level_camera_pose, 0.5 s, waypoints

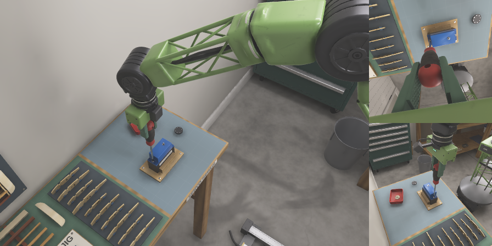R -109 799 593, 0 100 2, 54 -1 84, 31. Base. Camera 1886, -1 79 62, 100 1 0
R473700398500600502554499584031 B500500500

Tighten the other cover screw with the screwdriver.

R473700399498600501476499597001
